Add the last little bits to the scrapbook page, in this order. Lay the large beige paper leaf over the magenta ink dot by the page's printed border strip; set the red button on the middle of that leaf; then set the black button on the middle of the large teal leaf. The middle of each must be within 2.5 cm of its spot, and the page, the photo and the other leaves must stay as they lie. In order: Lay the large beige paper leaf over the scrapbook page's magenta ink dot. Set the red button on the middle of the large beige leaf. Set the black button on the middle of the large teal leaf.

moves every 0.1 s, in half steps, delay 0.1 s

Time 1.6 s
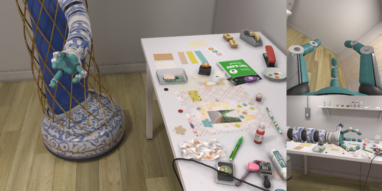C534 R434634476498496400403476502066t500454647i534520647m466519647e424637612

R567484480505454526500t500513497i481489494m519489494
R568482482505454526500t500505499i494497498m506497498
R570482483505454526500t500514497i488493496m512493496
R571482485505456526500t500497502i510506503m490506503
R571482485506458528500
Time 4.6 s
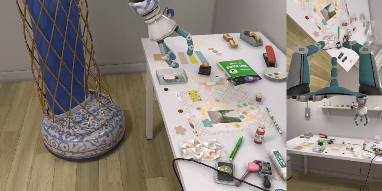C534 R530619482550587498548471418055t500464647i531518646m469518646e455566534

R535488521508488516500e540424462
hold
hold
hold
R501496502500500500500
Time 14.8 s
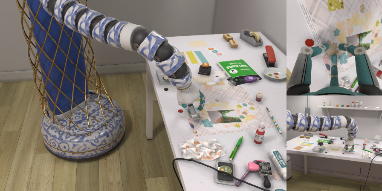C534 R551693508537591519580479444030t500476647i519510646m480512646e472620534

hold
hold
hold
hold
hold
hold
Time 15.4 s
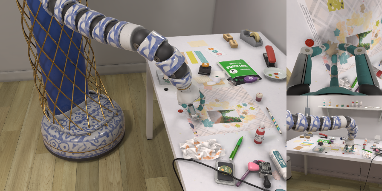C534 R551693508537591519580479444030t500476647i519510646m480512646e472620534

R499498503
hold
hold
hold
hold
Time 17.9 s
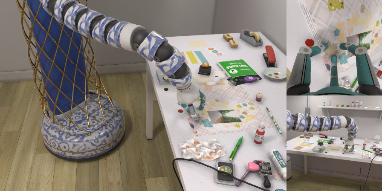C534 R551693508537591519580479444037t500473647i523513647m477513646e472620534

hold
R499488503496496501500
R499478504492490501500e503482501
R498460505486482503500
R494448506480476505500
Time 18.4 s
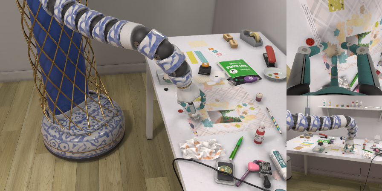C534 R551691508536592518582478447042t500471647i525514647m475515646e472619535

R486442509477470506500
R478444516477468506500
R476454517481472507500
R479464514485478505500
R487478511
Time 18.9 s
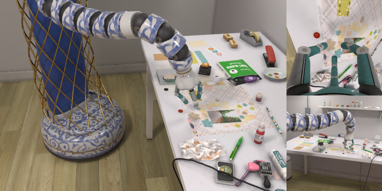C534 R548681510530595511591475468042t500471647i525514647m475515646e472615539

R494486506494492502500
hold
hold
R501496502500500500500
hold
hold
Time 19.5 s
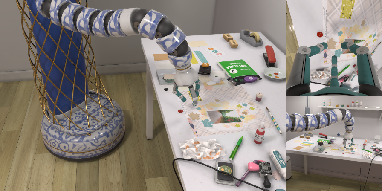C534 R547679510528596509593475473042t500471647i525514647m475515646e472614541

R499498503t500498501i502501500m498501501
Rt500486504i512507503m488506504
Rt500470505i528516504m472516505
Rt500455501i539523501m462521501
Rt500461497i536521497m464521497
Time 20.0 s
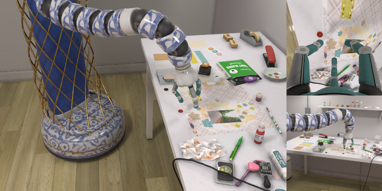C534 R547680511528596509593475473080t500451651i542524651m459524651e472614541

Rt500475495m477513495
Rt500489496
hold
hold
R498492505498498501500t500502500i497498499m502499499
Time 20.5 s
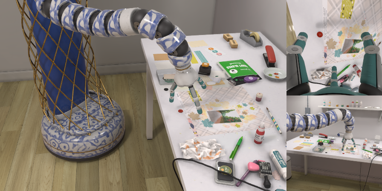C534 R547680511528596509593475473142t500418647i571541647m430541647e472614541

R496488506494494502500t500515500i490494500m510494500
R490490508492488503500t500513500
R487496511489482504500t500511500i491495500m510494500
R483502512487480505500t500506499i491495499m509495499
R483506512487480505500i491495500m509495500
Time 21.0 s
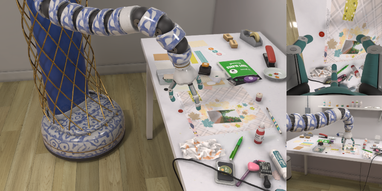C534 R545679511526596507595476480121t500432647i560535647m441534647e471613543

R484508514487480507500t500505500i491495500m510495500
R483510512487480507500t500506500i490494500m510494500
R483510512487480507500t500507501i491495500m510494500
R483512512487478507500t500508500i491495500m510494500
R485514512488478508500t500508500i490494498m510494497
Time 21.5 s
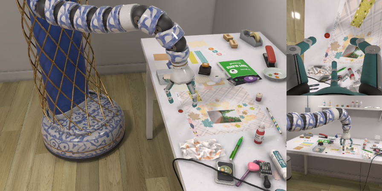C534 R541681514521598500598479498090t500442647i545526647m457525647e469611547

R484514510488480508500t500508500i492495497m504498500
R489514510490480508500t500508500i496497500m504498498
R489516510490480508500t500508500i498499499
R493518509490478508500t500502499i495497498m506497498
R494516508488478508500t500511498i483490494m517490495
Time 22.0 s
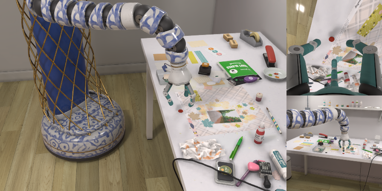C534 R539685515516599496598485514071t500454647i536521645m464521644e469609548

R496516506488480508500t500503500i498499500m502498500
R496520506490480508500t500514498i490494497m510494497
R497522503492484507500t500499499i509505502m491505502
R499520503493486505500
R499514503
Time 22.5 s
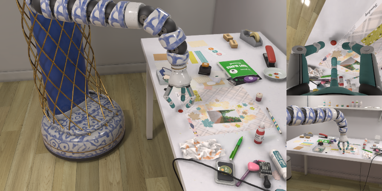C534 R538689515511599491596492528060t500460645i532518643m468518644e471607549

R499512503
R499508503
hold
hold
hold
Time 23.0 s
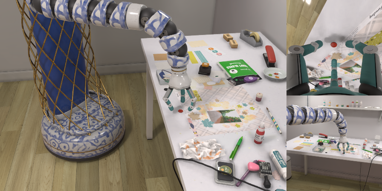C534 R538691515511599490595493530067t500458645i536521644m464521644e471607549

R499504503500498500500t500503496i495497493m505498493
R499508503500496500500t500509493i490494489m510494489
R499512503500492500500t500512488i490494489m510495489
R501512502498490501500t500511491i491495494m509495494
R501512502498490501500i498499498m503498498
R501512502500490500500t500503499i496498500m504497500
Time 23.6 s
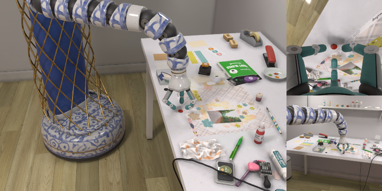C534 R538694515511599490594493534041t500471633i525514633m476514633e471608549

R501512502500490500500t500503500m503498500
R501512502500488500500t500496502i496498498m504498498
R501512502500488500500t500504498i487493493m512493493
R499512503500488500500t500503499i499500500m500500499
R499512503t500504499m498501502
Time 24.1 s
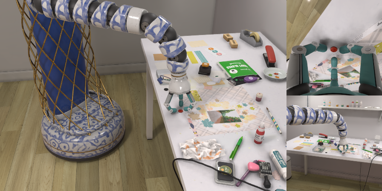C534 R538697515511599492591493542025t500474632i516509629m485509629e471610548

R499512503500494500500m494503503
R499510503500496500500
hold
R499504503
hold
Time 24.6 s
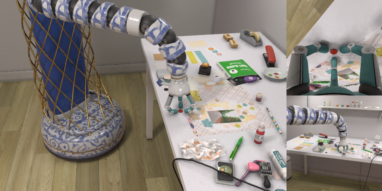C534 R538699515512599492589493545032t500476632i520512632m479512632e471610548

Ri502500501
hold
Rt500499501
hold
Rt500504501i497497501m504498500
hold
Rt500504501
Rt500503501i496498501m504498501
Rt500503501i496498501m504498501
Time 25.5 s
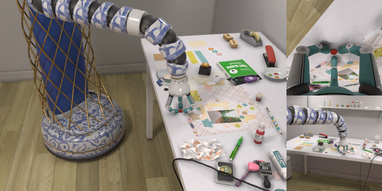C534 R538699516512599492589493545023t500480632i517510632m483510632e472610548

Rm504498500
Rt500503501i496498501m505497500
Rt500503500i496497500m505497499
Rt500503501m505497500
Rt500500499i499499499m503498498
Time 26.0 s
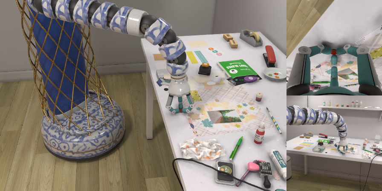C534 R538699516512599492589493545015t500484632i512507633m486508634e472610548

Ri498499498m504498497
hold
R498504501
Rm503498498
hold
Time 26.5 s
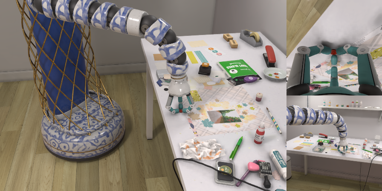C534 R538699515512599492589493545015t500483632i513507632m487508633e472610548

hold
R499494503497500499500
R498484501496500495500
R505470496493500492500
R514458491492500488500
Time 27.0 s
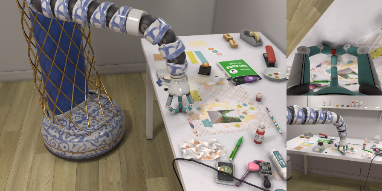C534 R538697515514599490589492545015t500483632i512507632m487507633e470609548

R533460480491500486500
R550472467490500484500
R557490465490500484500
R554506466490500484500
R536518476492500488500
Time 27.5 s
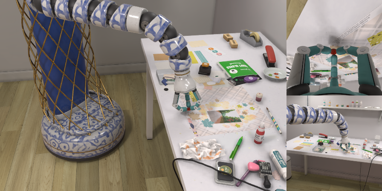C534 R546693510522596485588487545015t500483632i512507632m487507633e471608548

R522524486492500490500
R509522497495500493500
R503518501
hold
R499504503
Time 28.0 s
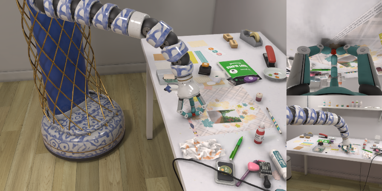C534 R550697507528594482587483546015t500483632i512507632m487507633e473611547

hold
Rt500502499i499499499m502498498
hold
hold
Rt500501500i499499500m501499499
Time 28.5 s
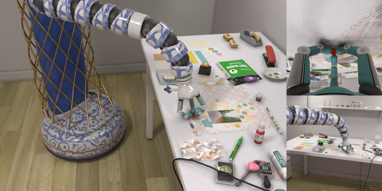C534 R550697507528594481587483546015t500483632i513507632m487507633e473612547

Rt500500499i499500500m500500501
Rt500498500i502501500m498501500
Rt500495500i504502500m496502500
Rt500493501i508505500m492505500
hold
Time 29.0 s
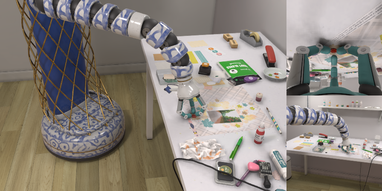C534 R550697507528594481587483546020t500480632i515508632m485508633e473612547

hold
Ri503501501
hold
hold
R501498502
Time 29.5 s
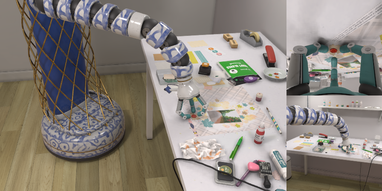C534 R550697507528594482587483546033t500475633i521512633m479512633e473612547

R501498504e500518506
Re499528509
Re498536511
R501498502e498536513
Ri500501500e501538515
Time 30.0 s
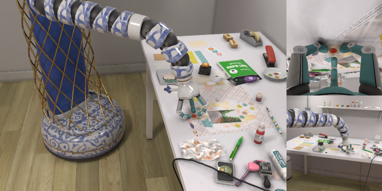C534 R551697507528594482587483546033t500475633i521512633m479512633e472616549

Re502536516
Re504536518
Re506534517
Re507534519
Re509532518
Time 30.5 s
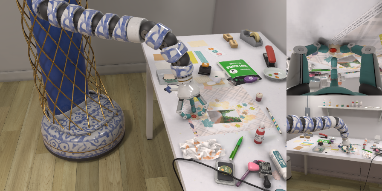C534 R551697507528594482587483546033t500475633i521512633m479512633e473622552

Re511530517
Re512528517
R499496503e511528519
Re513528519
Re512526517
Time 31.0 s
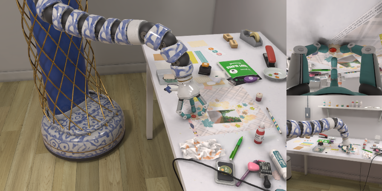C534 R551697507528594482587483546033t500475633i521513633m479512633e475628556

Re514522514
Re514522514
R499500504e514522514
Re513522512
hold
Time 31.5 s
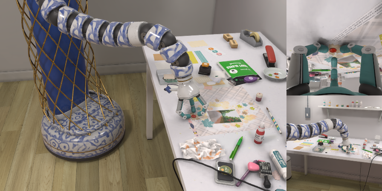C534 R550697507528594482587483546033t500475633i521513633m479512633e477633559

Re512518510
hold
Re512518509
hold
Re512518504
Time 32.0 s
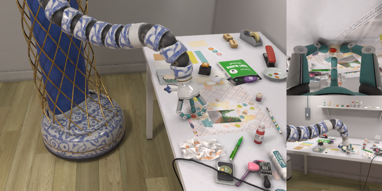C534 R550698507528594482587483546033t500475633i521513633m479512633e480638562

hold
Re508516506
hold
Re507514502
R499500503
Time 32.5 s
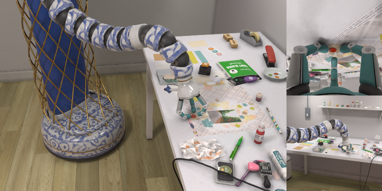C534 R550697507528594481587483546033t500475633i521513633m479512633e481640563

hold
Re506512498
hold
hold
hold
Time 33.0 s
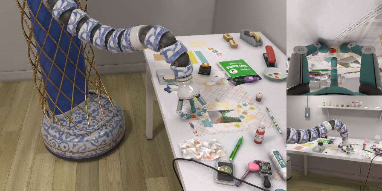C534 R550698507528594482587483546033t500475633i521513633m479512633e482642563

Re504510499
R499498503
hold
R499500503
Re503510497
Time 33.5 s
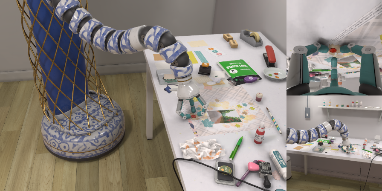C534 R550697507528594482587483546033t500475633i521513633m479512633e482643563

R501498502
hold
hold
Re497504492
R499498503
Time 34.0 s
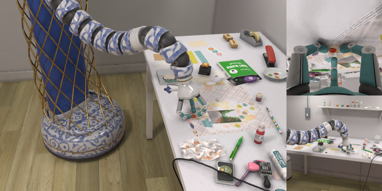C534 R550698507528594481587483546033t500475633i521513633m479512633e482645563

Re495506491
Re494504489
Re493504486
Re490504484
Re490504484
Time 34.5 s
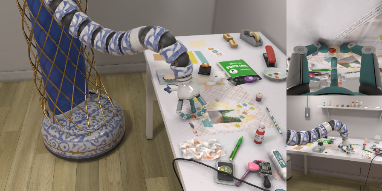C534 R550698507528594481587483546033t500475633i521513633m479512633e482645563

Re489502483
Re488502483
Re487502481
Re487500481
Re484498480
